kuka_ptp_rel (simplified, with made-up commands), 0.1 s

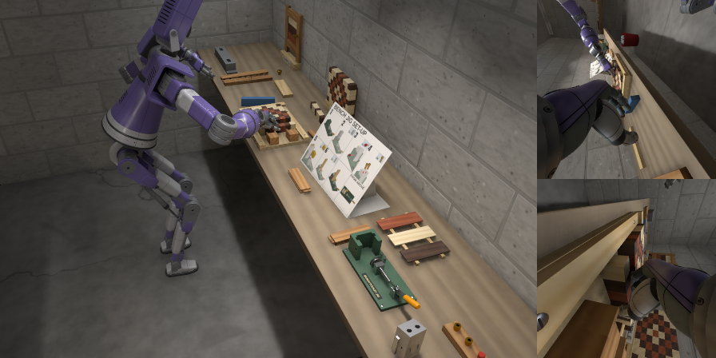R joints 85 65 -84 115 35 -15 -30, 538 -156 864, 79 0 -61, 0 100 1, 23, tips 15 28 125, 24 65 126, 6 65 125, -10 42 56. L joints -14 41 55 126 108 -70 -116, 348 370 944, 79 0 -62, 0 100 0, 44, tips 15 -17 124, 24 -76 125, 6 -76 126, -10 -40 66. Torso joints 404. Base. Camera -136 -1948 1966, 27 76 -59, 94 -33 0

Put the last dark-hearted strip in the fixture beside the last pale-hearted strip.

R: PTP_REL {A1 -1.49, A2 -0.24, A3 1.58, A4 0.29, A5 -1.58, A6 -0.81, A7 1.18}
R: GRIP(24.6)
R: SET_index({index_x 0.2, index_y 1.3, index_z 0.3})
R: SET_middle({middle_x 0.0, middle_y 1.2, middle_z 0.1})
L: GRIP(43.0)
